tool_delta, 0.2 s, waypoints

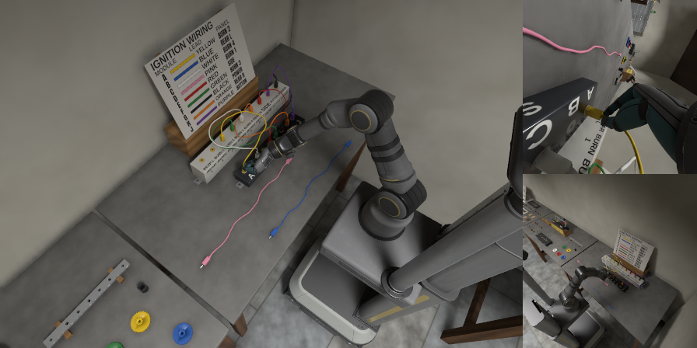R -52 941 611, -78 55 29, -36 -3 -93, 0, tips 9 34 104, 13 46 106, 6 37 53. Base. Camera 1873, 1 85 52, 100 -1 0

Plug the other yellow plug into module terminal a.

R497500498500500500500t505517493i503479491m500500501 B500500500
